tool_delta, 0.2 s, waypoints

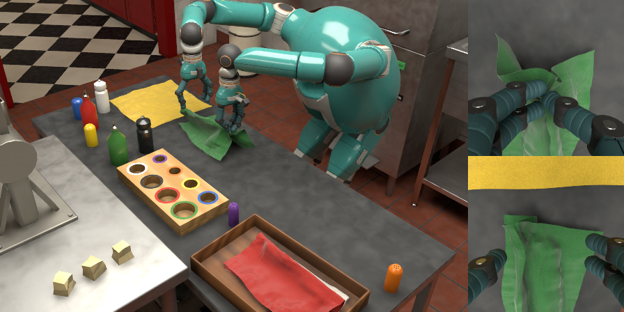R -129 814 1486, 0 100 0, 78 0 62, 73, tips 0 -46 146, 12 44 147, -12 44 147. L -11 814 1318, -1 100 0, -79 0 -61, 0, tips 0 5 146, 12 -8 147, -12 -7 148. Base. Camera 902, 0 57 82, 100 0 0

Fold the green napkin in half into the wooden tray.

R500503500500500500501t500500500i500501500m500500500 Lt500492496i500506497m500508497 B500500500
